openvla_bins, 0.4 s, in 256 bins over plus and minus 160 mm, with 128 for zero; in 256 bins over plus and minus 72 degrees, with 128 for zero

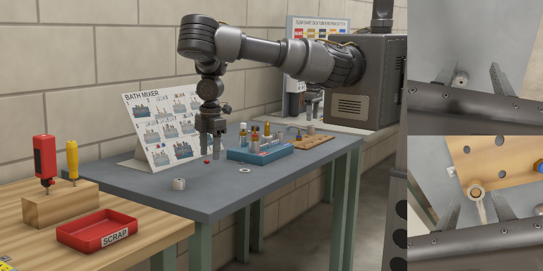R 505 -86 2170, 0 97 22, -62 17 -77, 56. L 20 57 1482, -1 97 23, 57 19 -80, 56. Base. Camera 1304, 1 -98 -22

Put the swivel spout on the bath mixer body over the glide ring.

127 140 131 126 128 127 130 128 128 128 128 128 128 130 128 128 128
